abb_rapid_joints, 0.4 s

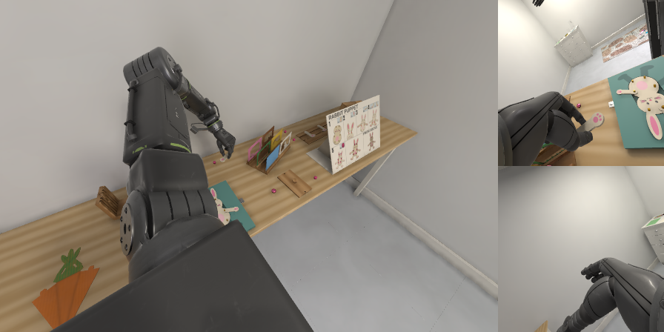R joints 53 72 -23 128 41 -61 129, 540 -279 548, 75 63 -21, 65 -76 5, 81, tips 13 -10 103, 18 89 104, 3 90 105, -11 90 102, -24 88 86. L joints -34 113 -32 70 6 68 49, 319 571 170, -4 -3 -100, -43 90 -1, 4, tips 13 -27 104, 14 -51 105, 6 -38 53, -8 -35 47, -18 -35 43. Torso joints 758. Base. Head 56 46. Camera 96 67 669, 39 58 -72, 83 -56 0
T_ROB_R: MoveAbsJ [52.6,72.0,-23.2,128.3,41.0,-61.5,129.1], vmax, fine, tool0;
T_ROB_R: g_MoveTo 80.6;
T_ROB_R: Set_thumb [12.5,-10.4,103.3];
T_ROB_R: Set_index [17.8,89.0,104.3];
T_ROB_R: Set_middle [3.3,89.6,105.3];
T_ROB_R: Set_ring [-10.6,89.9,102.2];
T_ROB_R: Set_little [-23.7,87.9,85.8];
T_ROB_L: MoveAbsJ [-33.8,113.5,-31.6,70.1,6.5,67.5,48.9], vmax, fine, tool0;
T_ROB_L: g_MoveTo 4.4;
T_ROB_L: Set_thumb [13.3,-27.2,104.5];
T_ROB_L: Set_index [14.0,-50.6,105.4];
T_ROB_L: Set_middle [5.6,-37.8,53.1];
T_ROB_L: Set_ring [-8.3,-35.5,46.9];
T_ROB_L: Set_little [-18.1,-34.7,42.8];
Set_torso [758.0];
Set_base [0.0,0.0,0.0];
Set_head [56.1,46.1];

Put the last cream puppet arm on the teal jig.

T_ROB_R: MoveAbsJ [52.7,71.7,-23.5,128.1,40.9,-61.6,128.9], vmax, fine, tool0;
T_ROB_L: MoveAbsJ [-34.3,113.4,-31.1,69.8,6.3,67.6,49.0], vmax, fine, tool0;
T_ROB_L: g_MoveTo 0.0;
T_ROB_L: Set_thumb [15.4,-43.3,99.2];
T_ROB_L: Set_index [15.9,-35.1,99.3];
T_ROB_L: Set_middle [5.6,-37.8,53.0];
T_ROB_L: Set_ring [-8.4,-35.6,46.7];
T_ROB_L: Set_little [-17.5,-34.0,43.4];
Set_base [-102.5,11.4,-1.0];
Set_head [55.9,46.0];
